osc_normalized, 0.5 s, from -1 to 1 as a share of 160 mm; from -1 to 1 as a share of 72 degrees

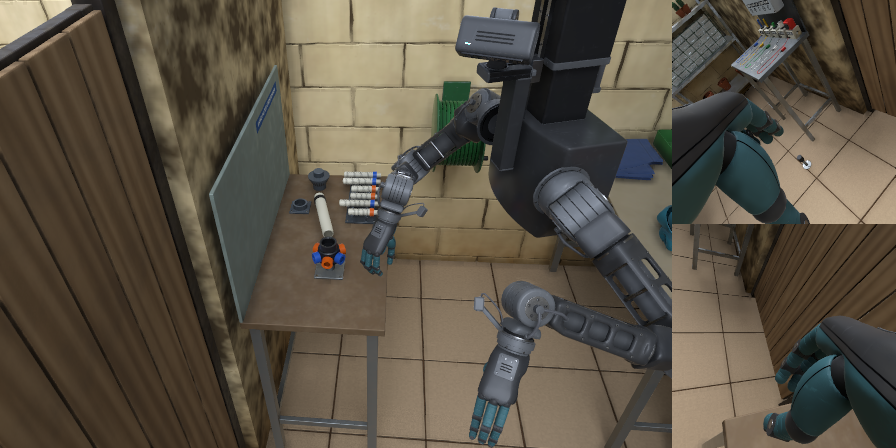R 403 -3 1055, -13 -2 -99, 81 57 -12, 33, tips 15 23 124, 21 71 126, 4 71 125, -12 71 122. L 345 529 1163, 5 1 -100, -60 -80 -3, 96, tips 15 12 123, 21 -106 124, 4 -106 125, -13 -107 122. Base. Camera 679 1019 2054, -11 -77 -62, -98 18 -4

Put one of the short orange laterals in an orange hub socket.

[0.040, -0.619, -0.470, 0.004, 0.046, 0.148, 0.32, 0.000, 0.000, 0.000, 0.000, 0.000, 0.000, 0.000, 0.000, 0.000, 0.000, 0.000, 0.000, 0.000, 0.000, 0.000, 0.000, 0.000, 0.000, -1.00, 0.000, 0.000, 0.000, 0.000, 0.000, 0.000, 0.000, 0.000, 0.000, 0.000, 0.000, 0.000, 0.000, 0.000, 0.000]
